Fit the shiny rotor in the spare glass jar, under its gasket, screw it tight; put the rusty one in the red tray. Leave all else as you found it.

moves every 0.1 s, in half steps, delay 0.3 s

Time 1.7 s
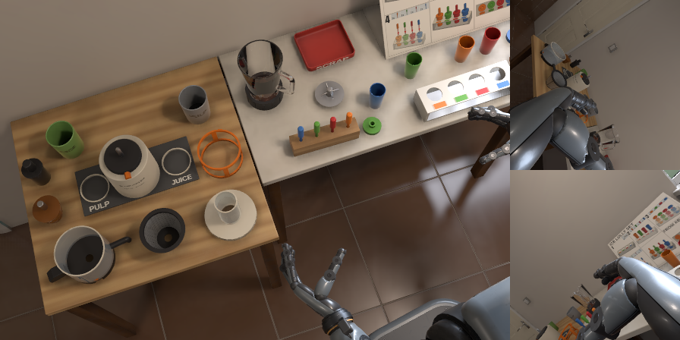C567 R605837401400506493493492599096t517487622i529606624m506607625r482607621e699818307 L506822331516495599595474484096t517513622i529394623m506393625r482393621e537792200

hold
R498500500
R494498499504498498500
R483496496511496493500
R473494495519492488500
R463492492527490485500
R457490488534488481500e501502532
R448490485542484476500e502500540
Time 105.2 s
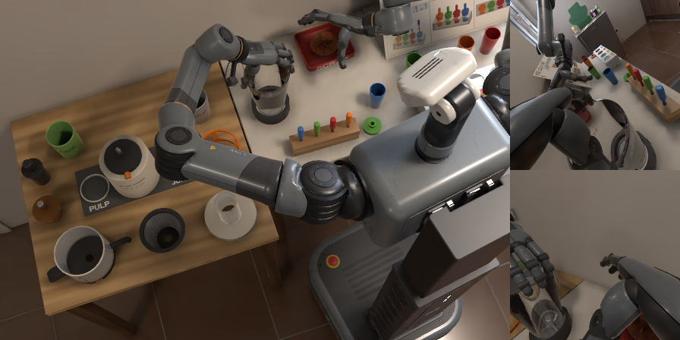C567 R518862484435565460439488579096t516464607i532630606m506631607r479631604e630782469 L481857459500600502402500479096t524518620i530388618m506388620r482396618e440781374

L502522500498608504500e559506587
L502522500498608504500e562498574
L502522500500610504500
L502522498500610504500
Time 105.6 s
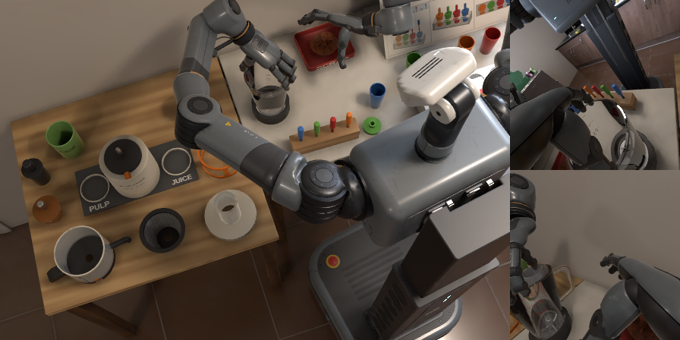C567 R518862484435565460439488579096t516464607i532630606m506631607r479631604e630782469 L481857459501600501417501556096t524518620i530388618m506388620r482397618e449784393

L504522498500610504500
L504522498500608504500
L502522498500608504500
L500520498502610504500
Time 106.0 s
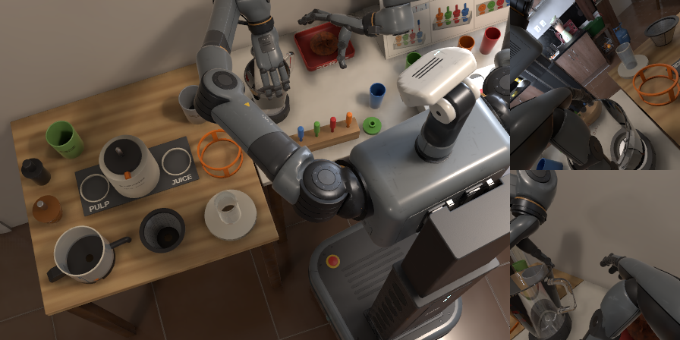C567 R518862484435564459439488579096t516464607i532630606m506631607r479631604e630782469 L481857460501600501482500598096t525518620i530388618m506388620r482397618e460782406

L500520498502610502500
L500522498500608502500e497456488
L500522496500608502500
L500522496500610500500
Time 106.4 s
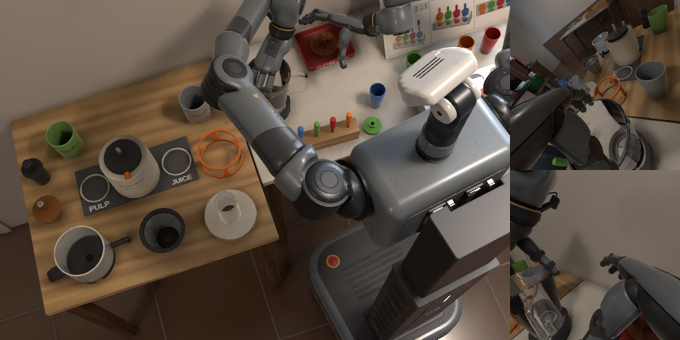C567 R518862484435564459439488579096t516464607i532630606m506631607r479631604e630782469 L482857460500600500559500581096t525518620i530388618m506388620r482397618e465775409

L500522496500608500500
L500522496500604500500
L498520496500598500500
L498520496498574500500
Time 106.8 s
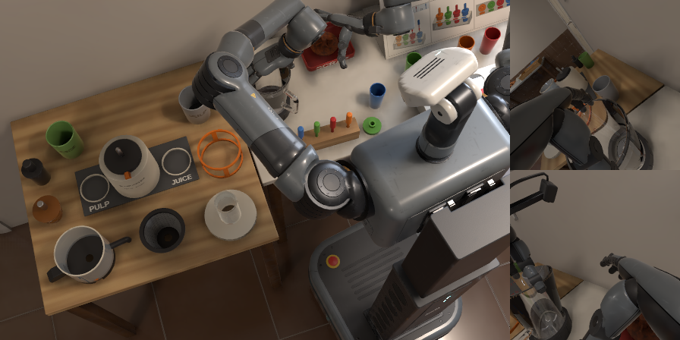C567 R518862484435564459439488579096t516464607i532630606m506631607r479631604e630782469 L482857460500600501599500515096t525518620i530388618m506388620r482397618e463764405

L498522496498550500500e486490477
L496520498498526500500
hold
hold
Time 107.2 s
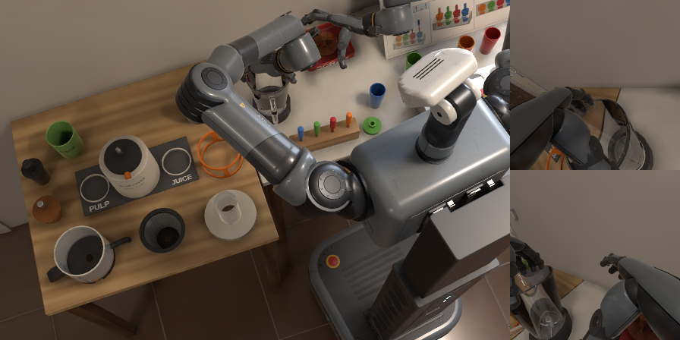C567 R518862483435564459439488579096t516464607i532630606m506631607r479631604e630782469 L482857459500600501589500455096t526518620i530388618m506388620r482397618e456758395

hold
R485512493498502502500t500504502i499495504m500496504r501495505
R472524485496502502500 L498520498
R453540472494500505500t500504502i499495504m500495504r501495504 L498518498
R436552464495500507500t500504505i499496503m500495504r501494504 L498516498
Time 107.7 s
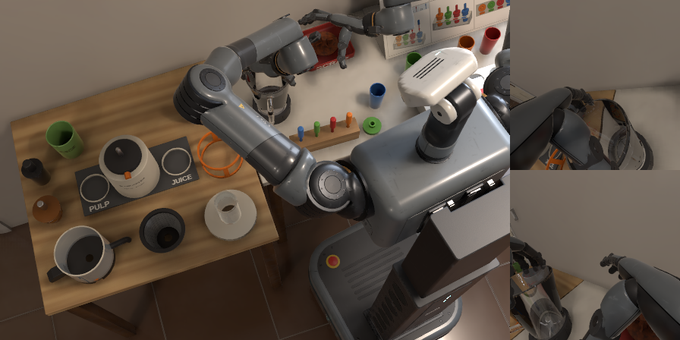C567 R518862484435564459439488579096t516464607i532630606m506631607r479631604e630782469 L482857459500600500586500449096t526518620i530388618m506388620r482397618e456756393

R427562455495502509500t500504505i500496504m500496504 L500514500
R425564453495502509500i500499501m500499501 L500512500
R427562455495502509500t500511506i500494503m500496501r500499501
R432558458495502509500t500500501i500499500m500499500 L500510500
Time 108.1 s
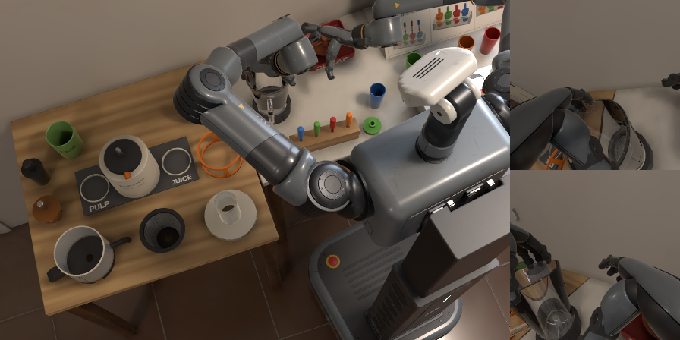C567 R509870478433561458440489579096t517468610i531624611m506625612r480625609e626795469 L482857459500600500586500449096t526518620i530388618m506388620r482397618e456756393

R442554463495502509500t500504502i500496503m500497502
R451550469497502508500t500509504i500494504m500496502
R457544476497502508500t500496497i500501500m500501500
R464540479497500506500t500494497
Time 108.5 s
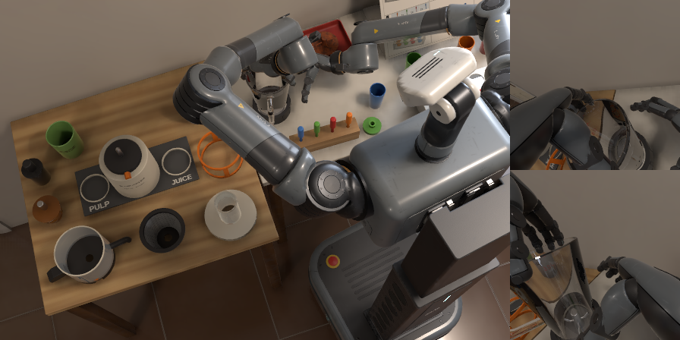C567 R493882468429555455441489580096t517476617i531619614m506621615r480622611e617817464 L482857459500600500586500449096t525517620i530388618m506388620r482397618e456756393

R472530485496500504500m500503499
R483520490
R492510497
hold
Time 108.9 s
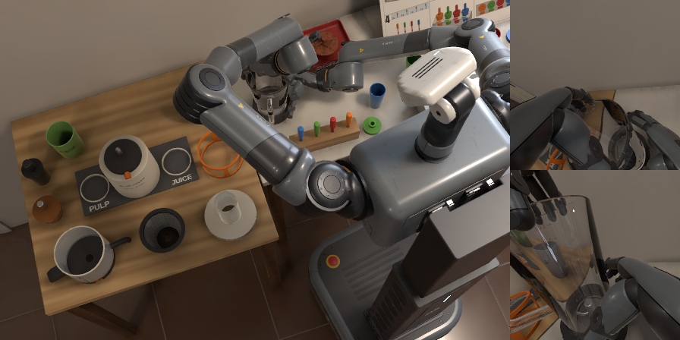C567 R484892461426549454442487580096t517474616i531619615m506621615r480622612e608827459 L482857459500600500586500449096t525517620i530388618m506388620r482397618e456756393

hold
hold
hold
hold
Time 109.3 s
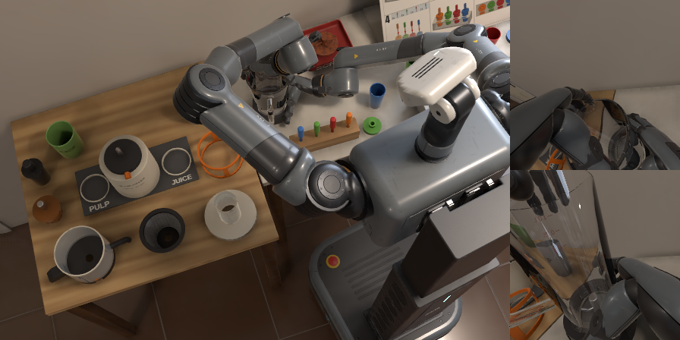C567 R481894460426548454442488580096t517471615i531621614m506622615r480622611e605830457 L482857459500600500586500449096t525517620i530388618m506388620r482397618e456756393

R500502502
R498504504
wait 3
Rt500499499i500499502m500493505r501495505
Rm500487505r501485506
Ri500500501m500486504r501485506
Rt500502501i500503498m500486503r501485505
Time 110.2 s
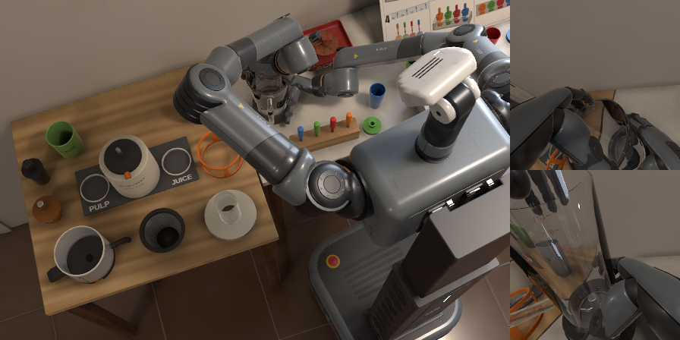C567 R481894460426548454442488580096t517471614i531621614m506622615r480622611e604829457 L482857459500600500586500449096t525517620i530388618m506388620r482397618e456756393

Rt500504503i500505498m500489503r501485503
Rm500490503r501485502
Ri500503499m500490503r501485501
Rm500489502r501485501
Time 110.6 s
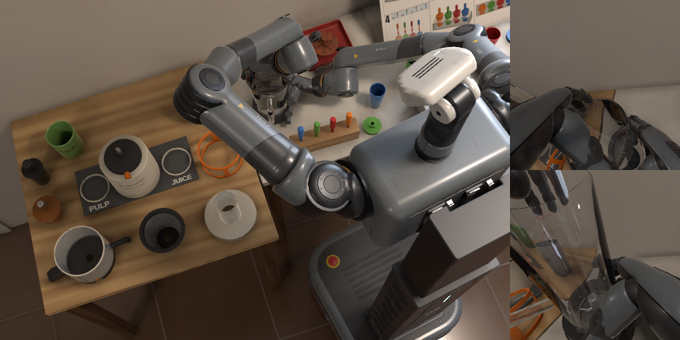C567 R481894460426549454442488580096t517469613i531621615m506607620r482606619e604829457 L482857459500600500586500449096t525517620i530388618m506388620r482397618e456756393

Rm500489502r501485501
Rt498501500
Rm500491501
Rt497502501
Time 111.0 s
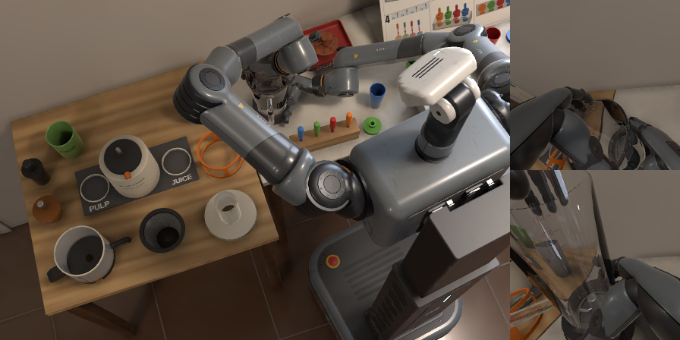C567 R481894461426548454442487580096t519473616i531625613m506600624r483596620e605830457 L482857459500600500586500449096t525517620i530388618m506388620r482397618e456756393

hold
hold
Rt497503502 L500512500500504500500
L500512500500508500500
L500512500500516500500
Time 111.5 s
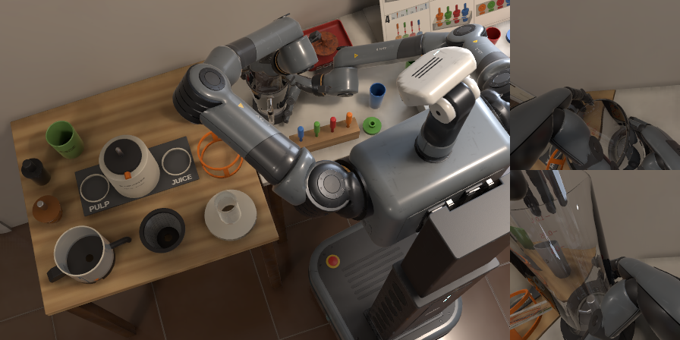C567 R481894461425548454442487581096t519472615i531625614m506599624r483595621e605830457 L482857459500600500586500449096t525517620i530388618m506388620r482397618e456756393

Rt496500500m500490501r501486500 L500512500500528500500
L500512500500540502500
L500512500500548502500
L500512500500552500500
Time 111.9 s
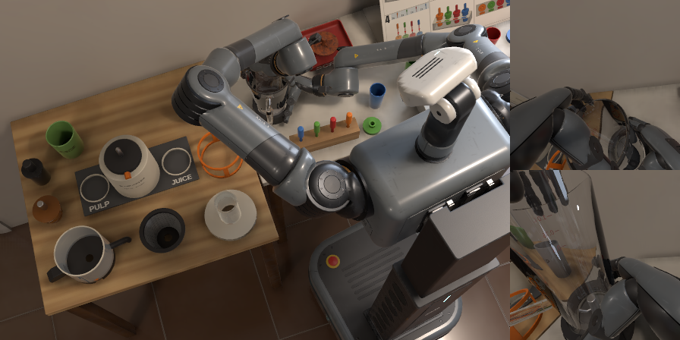C567 R481894461425548454442487581096t519474616i531625614m506600624r483596621e605830457 L482857459500600500582500443096t526517620i530388618m506388620r482397618e455756392

L502512500500552500500
L502512500502554502500e487494471
L502510500502552502500
L500510500500548500500
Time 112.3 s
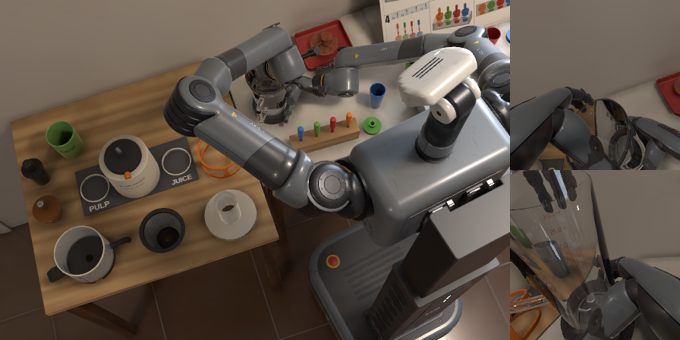C567 R481894461425549455443487581096t521474616i531625614m506600624r483595621e605830457 L482857459500600500561500421096t528517620i530387618m506388620r482398618e452755386

L500510500500538500500
L498510500502528500500
L500510500502518500500
hold
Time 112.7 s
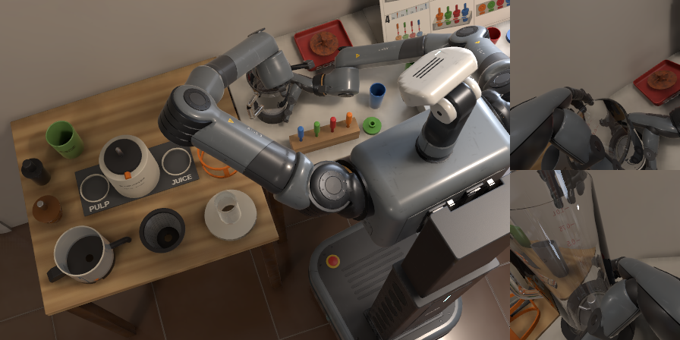C567 R482894462425549456444488582096t521473616i531625614m506598625r483593620e606831457 L483857459500600499534499406096t529517620i530387618m506388620r482398618e449753381

hold
Rt496502501m500494501r501492501 L502508500t497473506i499512504m500507502r501509501
Rt499501500i500500499m500498500r500497500 L502504500502504500500t498491503i500504502m500502501r500503501
Rt500499499m500501500r500501500 L502502500502502500500t500501500i500499500m500499500r500499500
Rt499498498i500502499m500501500r500501500 L502498500t500501499i500499499m500499499
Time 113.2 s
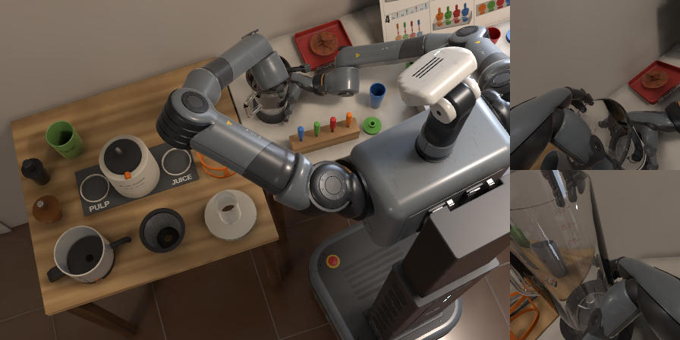C567 R482894462425549456444488582096t521473616i531625614m506598625r483592620e606830457 L482857459500600500528500404096t530517620i530387618m506388620r482398618e449753379

Rt499498498i501505497m500502500r500501500 Lt500501499i500498498m500498498r500498500
Rt499497496i501506495m500502500r500501500 L502498498500502502500t500501499i500498498m500497498r500498500
R500498496t499493494i501506495m500507500r499506500 Lt498506497i501493495m500493495r500497500
R502496500t496488489i501508492m500517493r498517498 L500498500t494511493i501488492m500488492r499486497
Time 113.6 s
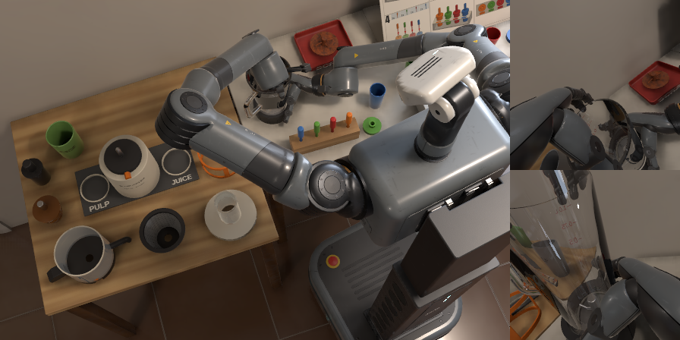C567 R481894461426549454443488581096t522473616i531623615m506601625r483595620e605830457 L482857459500600500528500404096t530520619i530386617m506387620r482396618e449753379

R511488505i501507492m500527484r497526491 L500494500t490510492m500491494r499485495
R519480512502500498500t496494492i500502495m500521485r498522489 L500484500t491508493i501495497m500495497r498482490
R528470517504500496500i500498500m500512490r498516488 L500470500t493510493i500501501r499490492
R534464521503500494500t499498499m500505496r499509492 L500456498502500500500t495513492m500499500
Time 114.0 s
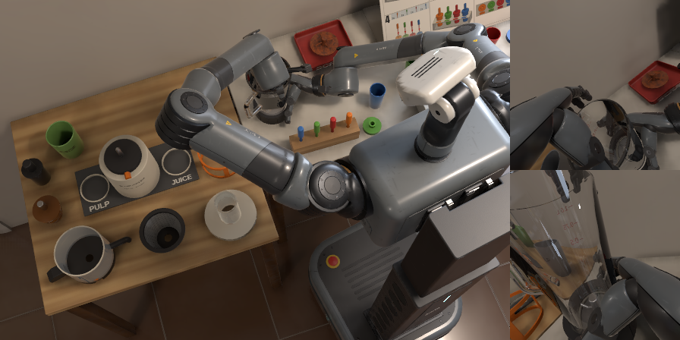C567 R482894461426549454442488580096t520467610i532632607m506613621r482608619e605829457 L482857459500600500528500404096t527523616i531376611m506377613r481387617e449753379

R541458524503500494500i500498502m500502498r499506494 L495448488508500499500r500499499
R545456528503498494500 L486444477516500500500
R554450535505498493500 L472446463528500503500
R560448540505500491500 L465448453537500504500t499501498
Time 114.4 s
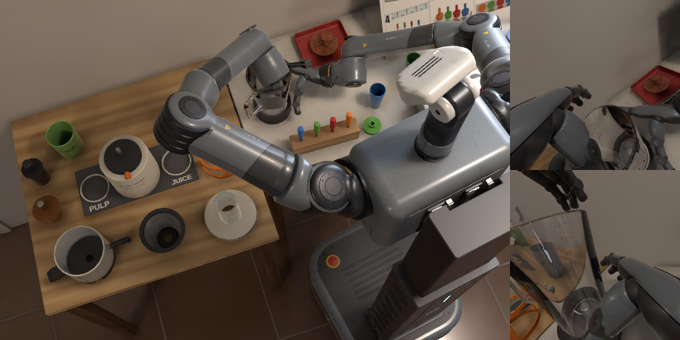C567 R488887465427552455442488581096t517464607i532631606m506631608r480629606e611825461 L482849459500600501527501404096t519524617i531375610m506374612r480374608e448750375

R565444544505500491500 L463452447541500504500
R567442546503498492500 L465456451539500504500
R567444546503498492500 L474468462528500503500
R563450546505498493500 L484480477518498502500
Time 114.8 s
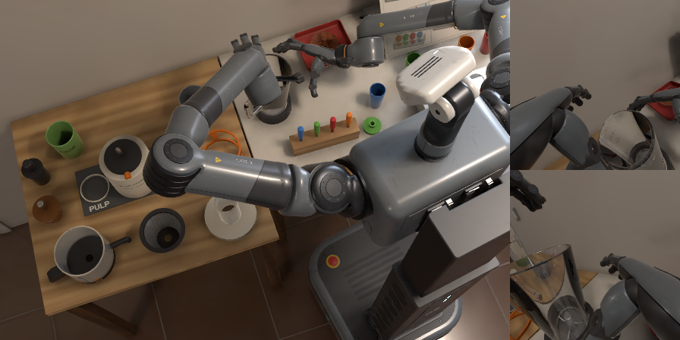C567 R500877473430558458441488580096t517463607i532630606m506631607r479631604e621811466 L476837452498597524527523407096t517532610i531375611m506374612r480374608e444751355

R548464536503498494500 L493492491508498501500
R530476523 L498498498
R513488511
L498500500500500500500
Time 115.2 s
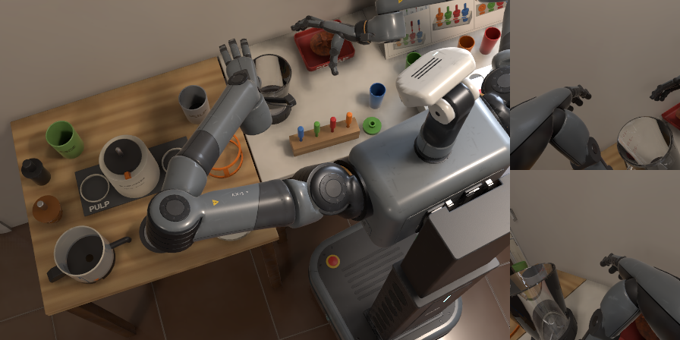C567 R514865483434563460440488580096t517463607i532630606m506631607r479631604e628790469 L471831445496591542527542413096t517532610i531375611m506374612r480374608e444759332

L500500500
hold
hold
hold
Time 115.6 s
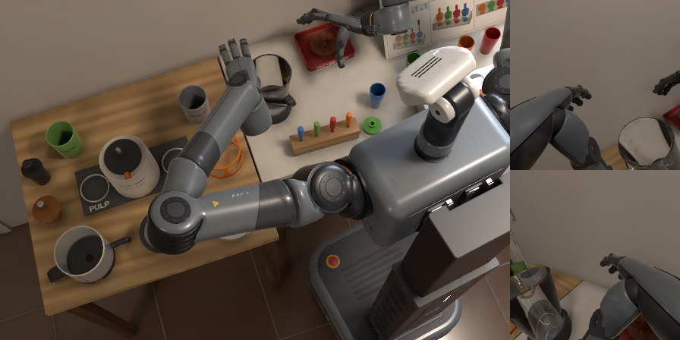C567 R517863485435564459440489579096t517463607i532630606m506631607r479631604e629783469 L471831445496591542527542413096t517532610i531375611m506374612r480374608e444759331

hold
R500498498
hold
hold
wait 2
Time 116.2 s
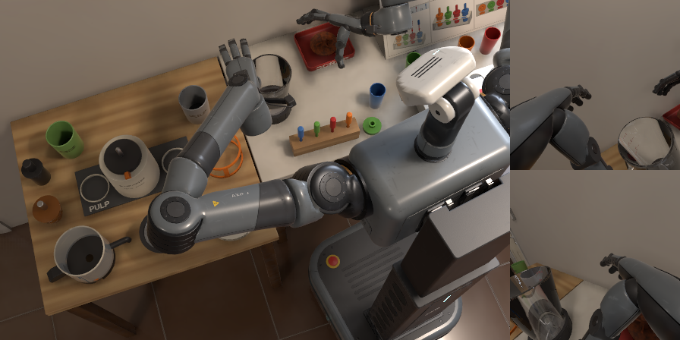C567 R517863484435564459440489579096t517463607i532630606m506631607r479631604e629783469 L471831445496591542527542413096t517532610i531375611m506374612r480374608e444759331

hold
hold
hold
hold
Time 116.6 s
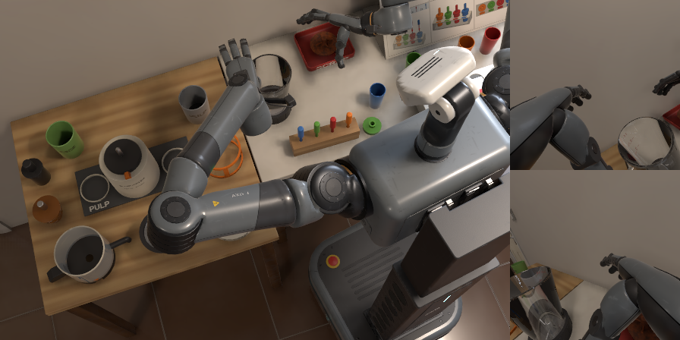C567 R517863484435564459440489579096t517463607i532630606m506631607r479631604e629782469 L471831445496591542527542413096t517532610i531375611m506374612r480374608e444759331

hold
hold
hold
hold
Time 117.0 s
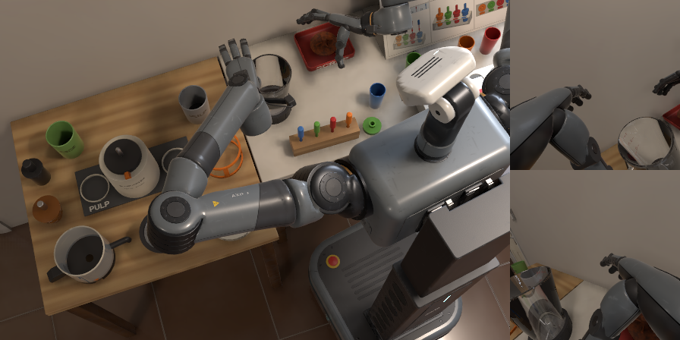C567 R517863484435564459440489579096t517463607i532630606m506631607r479631604e629783469 L471831445496591542527542413096t517532610i531375611m506374612r480374608e444759331

done
